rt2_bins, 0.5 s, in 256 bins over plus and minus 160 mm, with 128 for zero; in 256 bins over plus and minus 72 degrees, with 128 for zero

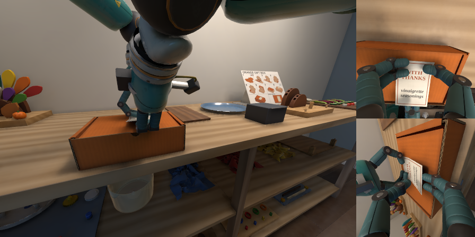R 473 81 1007, 71 35 -61, -58 -20 -79, 23, tips 0 -18 145, 12 21 147, -12 23 147. L 567 112 974, 3 0 -100, 34 -94 1, 24, tips 0 22 129, 12 -20 130, -12 -20 130. Base. Head 0 17. Camera 201 0 1079, 96 0 -29, 0 -100 0

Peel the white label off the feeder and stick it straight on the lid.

0 127 128 128 128 128 128 209 128 128 128 128 126 128 128 122 127 128 128 128 128 128 128 190 128 129 129 128 127 128 128 126 128 128 128 128 128 128
